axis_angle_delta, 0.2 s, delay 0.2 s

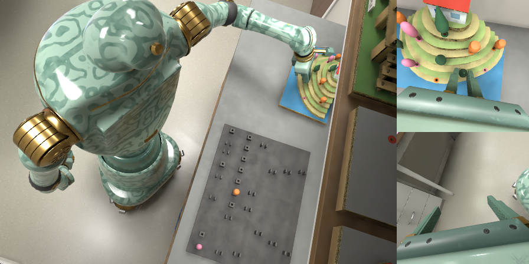R -215 -260 529, -81 25 -53, 53 71 -47, 110. L 395 610 917, 46 18 -87, 33 -94 -2, 19. Base. Camera 425 -224 1945, -16 32 -93, 73 68 11

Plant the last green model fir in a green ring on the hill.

right position: 0.0 0.0 0.0
left position: 0.0 0.0 -0.4; rotation: -0.50 -0.80 -0.31 0.1; gripper: 1.7
base: 0.0 0.0 0.0
